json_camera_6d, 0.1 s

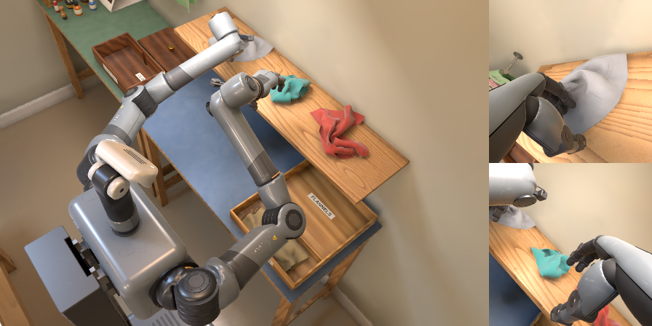R 54 -201 1254, 11 36 93, 55 -80 25, 70, tips 17 4 124, 27 89 125, 6 90 125, -16 90 121. L -43 -400 1523, 0 55 83, -9 83 -55, 44, tips 17 -17 124, 26 -77 125, 6 -77 124, -15 -78 121. Base. Camera 2259, 5 -57 -82
{"right": {"position": [0.054, -0.201, 1.254], "rotation": [-0.827, -0.485, 0.284, 0.552, -0.797, 0.245], "gripper": 0.070, "thumb": [0.017, 0.004, 0.124], "index": [0.027, 0.089, 0.125], "middle": [0.006, 0.090, 0.125], "ring": [-0.016, 0.090, 0.121]}, "left": {"position": [-0.043, -0.400, 1.523], "rotation": [0.996, 0.078, -0.046, -0.091, 0.830, -0.550], "gripper": 0.044, "thumb": [0.017, -0.017, 0.124], "index": [0.026, -0.077, 0.125], "middle": [0.006, -0.077, 0.124], "ring": [-0.015, -0.078, 0.121]}, "base": [0.000, 0.000, 0.000]}

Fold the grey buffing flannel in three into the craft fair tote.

{"right": {"position": [0.054, -0.201, 1.254], "rotation": [-0.827, -0.485, 0.284, 0.552, -0.797, 0.245], "gripper": 0.069, "thumb": [0.017, 0.004, 0.124], "index": [0.027, 0.090, 0.125], "middle": [0.006, 0.090, 0.125], "ring": [-0.016, 0.090, 0.121]}, "left": {"position": [-0.043, -0.396, 1.529], "rotation": [0.996, 0.079, -0.046, -0.091, 0.830, -0.550], "gripper": 0.044, "thumb": [0.016, -0.017, 0.123], "index": [0.026, -0.077, 0.125], "middle": [0.006, -0.077, 0.124], "ring": [-0.016, -0.078, 0.121]}, "base": [0.000, 0.000, 0.000]}
